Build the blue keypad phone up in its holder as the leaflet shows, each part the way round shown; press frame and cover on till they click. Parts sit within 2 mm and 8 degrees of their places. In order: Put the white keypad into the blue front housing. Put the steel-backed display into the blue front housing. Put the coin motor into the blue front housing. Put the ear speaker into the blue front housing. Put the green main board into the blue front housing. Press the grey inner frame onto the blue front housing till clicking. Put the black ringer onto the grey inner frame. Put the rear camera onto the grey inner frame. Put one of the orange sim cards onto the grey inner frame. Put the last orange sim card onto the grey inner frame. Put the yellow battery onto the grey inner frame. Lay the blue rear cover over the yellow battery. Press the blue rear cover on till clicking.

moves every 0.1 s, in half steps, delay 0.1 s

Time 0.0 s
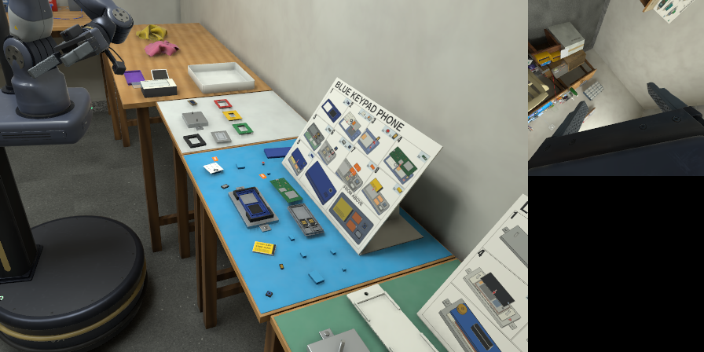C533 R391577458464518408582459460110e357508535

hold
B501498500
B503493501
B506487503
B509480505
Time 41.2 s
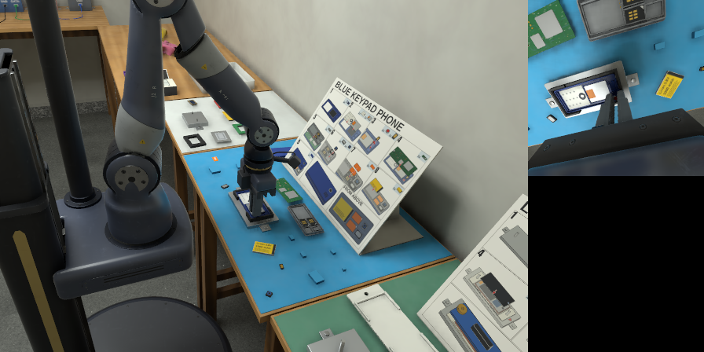C533 R504658447500600500539500408009e458530438

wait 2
R500502500
R500504500
R500504500
hold
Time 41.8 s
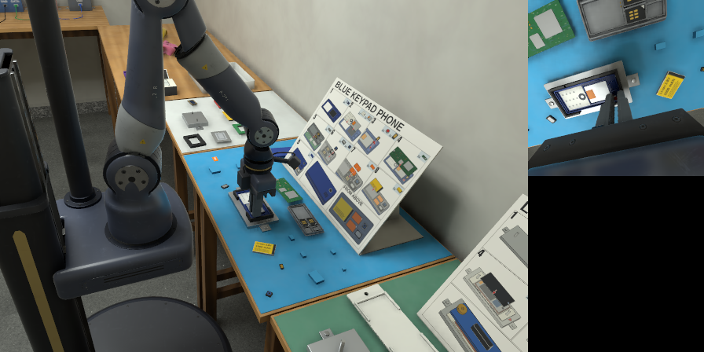C533 R505658447500600500539500408009e458530438

R499502498
hold
hold
R502498499
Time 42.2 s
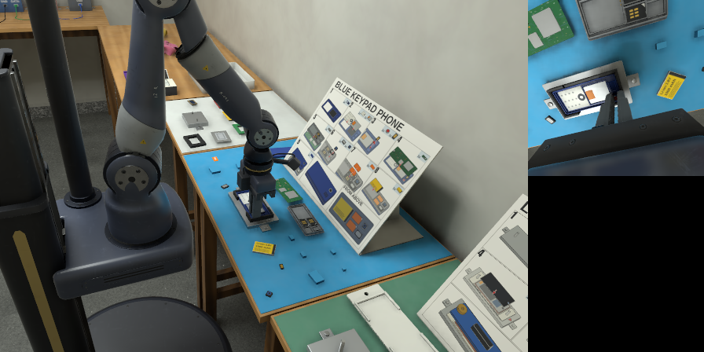C533 R505659447500600500539500408009e459530438

hold
hold
R500500500
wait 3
R500500500500500500504
hold
hold
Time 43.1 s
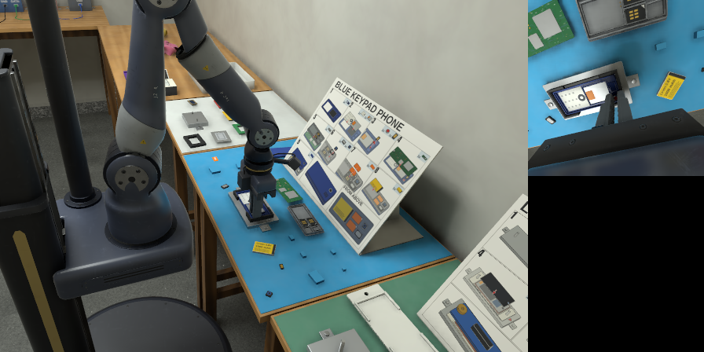C533 R505659447500600500539500408013e459530438

hold
hold
hold
R500494500
R500488497
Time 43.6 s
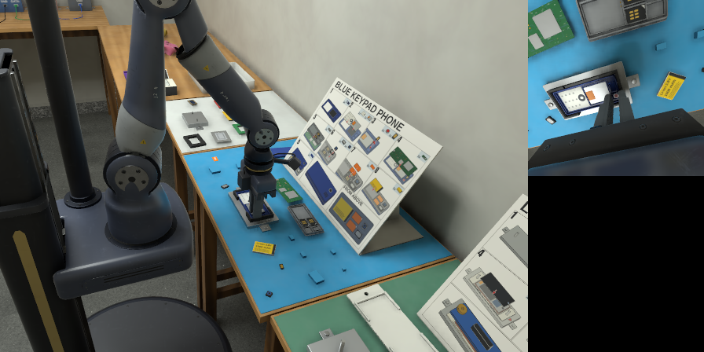C533 R505659447500600500539500408013e459530438

R503468481499504496500
R509452460498506490500
R514456429495512479500
R522474402491516470513
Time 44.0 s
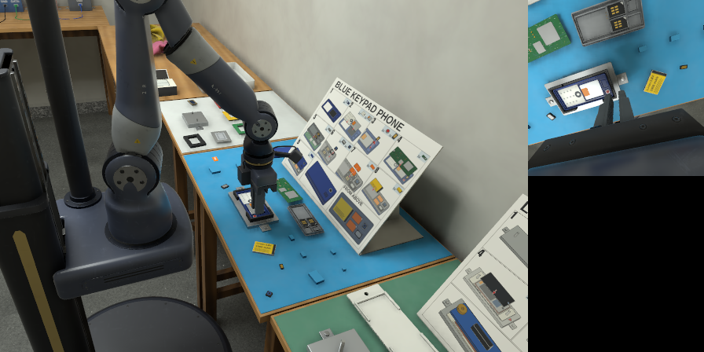C533 R506651441506600499536496407013e451529436

R526490387490518465500
R527502391493518466500
R527514403494516470500
R523520425494512477500
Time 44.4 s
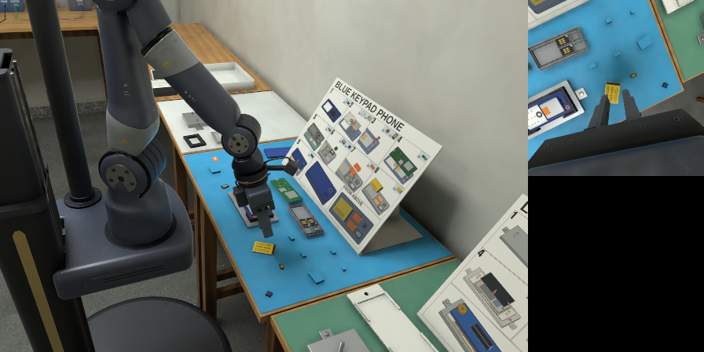C533 R512650418530595492521485403026e443528434

R514518454495508486500
R506510481
R504504495
R500502497
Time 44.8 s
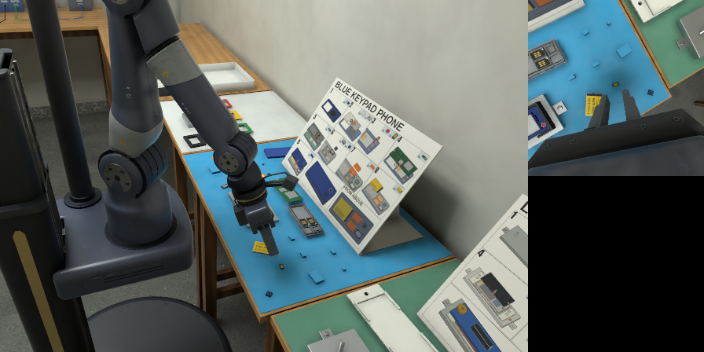C533 R514653410537592488515481403026e449529431

hold
hold
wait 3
R501502502
hold
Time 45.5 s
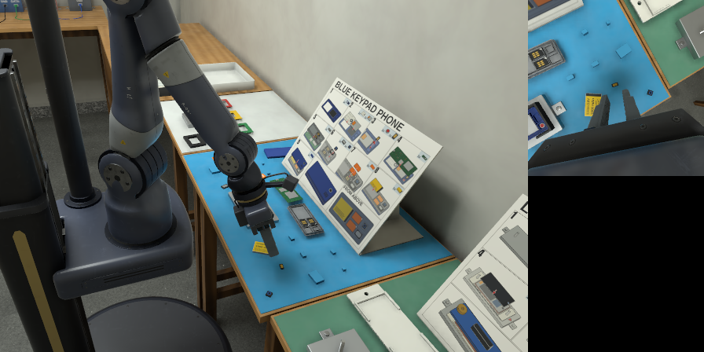C533 R514653409537592488515481403026e449529431

hold
hold
R500500500501500502500
R502502499502500506500
R508510497505498518500
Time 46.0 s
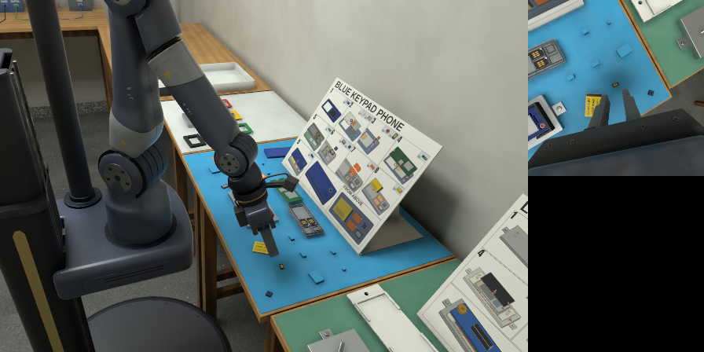C533 R514653410537592488515481403026e450529431

R515518494510498532500
R520530494514498544500
R518536495515498546500
R512536496510498532500
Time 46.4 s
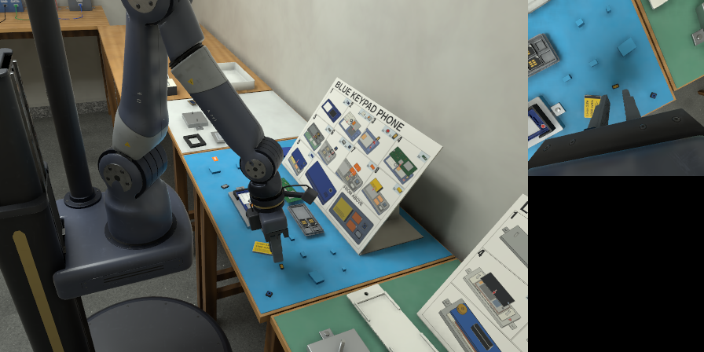C533 R517657409515599495519492402026e462531427

R505532497505498514500
R500520500
R500510500500500500488
hold
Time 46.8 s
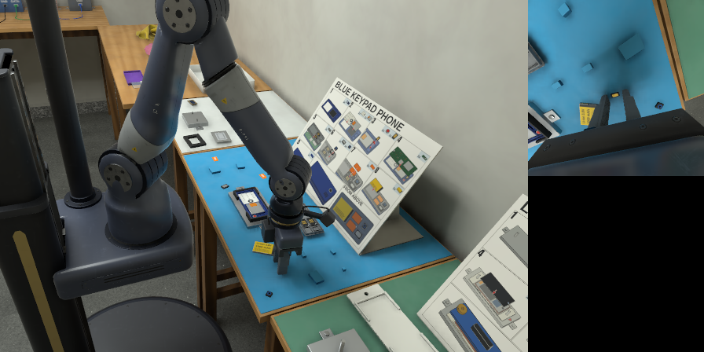C533 R519664408500600500521500402026e474536423

hold
hold
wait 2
R500498500
R500488503500502500500
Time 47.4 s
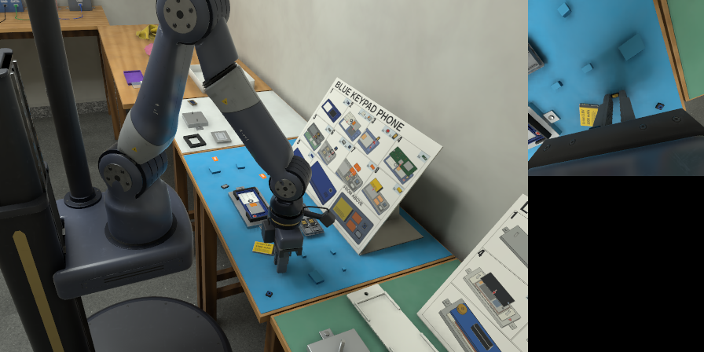C533 R519664408500600500521500402015e474536423

R494466519500516500500
R490446538500534500500
R482450566500560500500
R478468584500582500500
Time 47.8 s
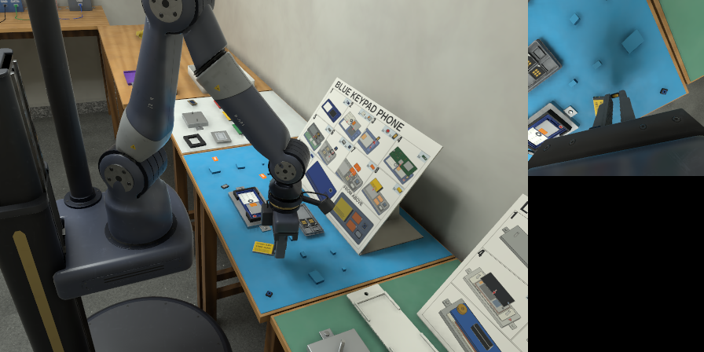C533 R518656414500600500502500400015e468533427

R475484590500590500500
R475494593503592500500
R475504593503592500500
R477510589500588500500
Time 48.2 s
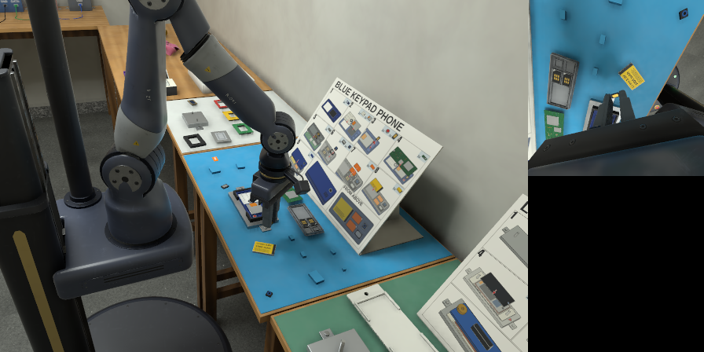C533 R512653434500600500439500421015e459530434

R479522578500574500500
R484532557502554499500
R491528533503530500500
R496516512
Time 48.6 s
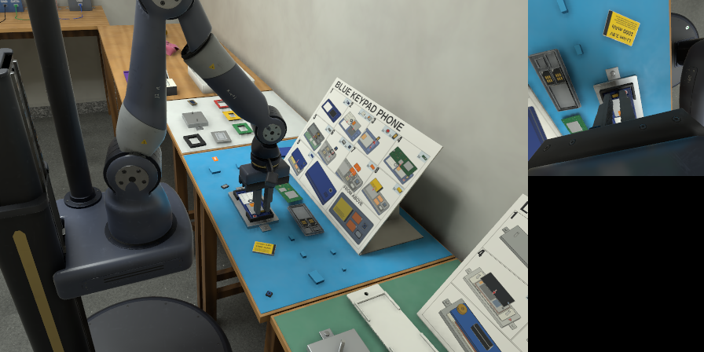C533 R508658449500600499409500459015e460531439

R500506500502502499500
hold
hold
R500500500
hold
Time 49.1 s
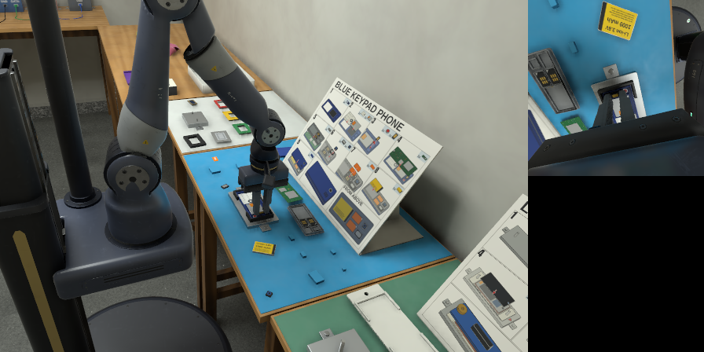C533 R508659450500600500408500461015e462531440

hold
R500502500
R499504498
R499504498
hold
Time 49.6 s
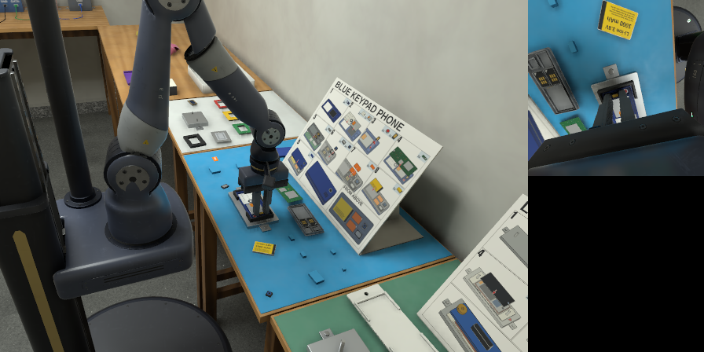C533 R508660450500600500408500461015e463531440

R500502500
hold
hold
R500500500500500500503
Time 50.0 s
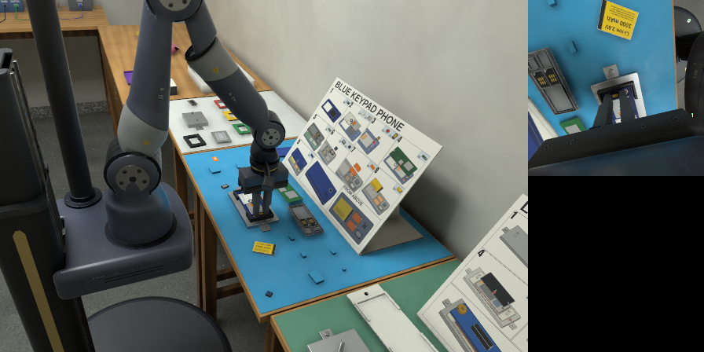C533 R508660450500600500408500461015e463531440

hold
hold
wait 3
R499496498
R500490500
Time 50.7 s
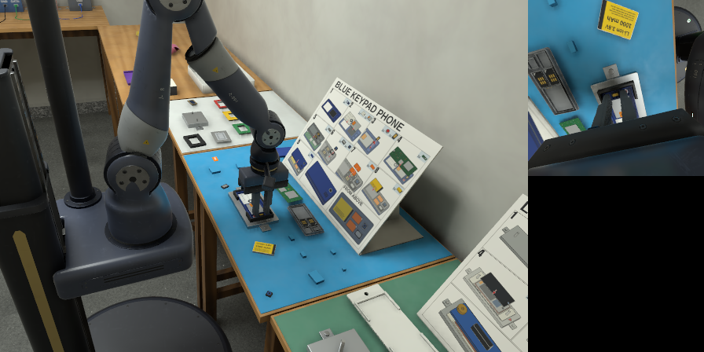C533 R508660450500600500408500461018e463532440

R504470509502500496500
R510452522504498492500
R520452547509496482500
R530462572515496473540
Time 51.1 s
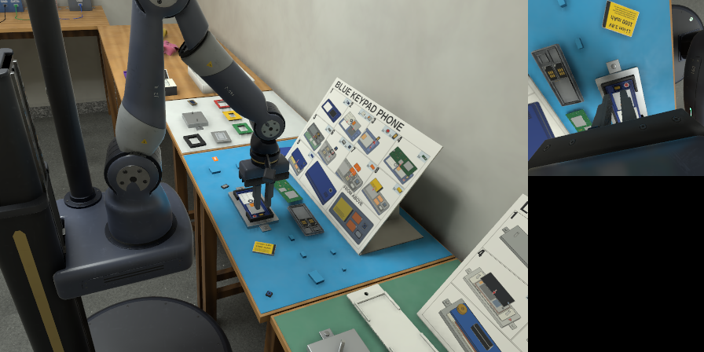C533 R509654452503600501408504461018e457530439

R537480584518496466500
R541494586518496463500
R537508574515496470500
R529516560511496478500
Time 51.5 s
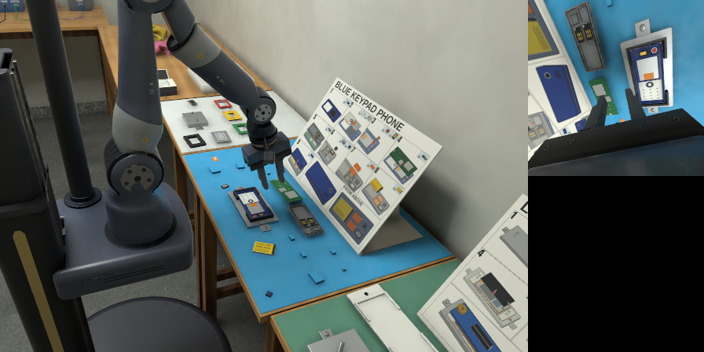C533 R517649469527596513413530460040e452529440

R517514532506498488500
R506508513
R501504502
hold
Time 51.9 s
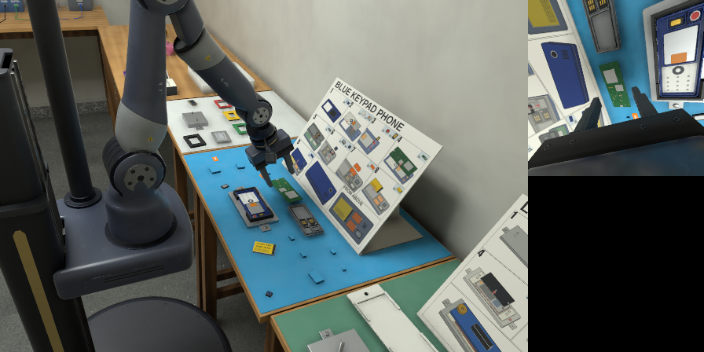C533 R521652477536591518418540460058e456530444

hold
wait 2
R502500499
R503502500496500505500
R508510504491500518500
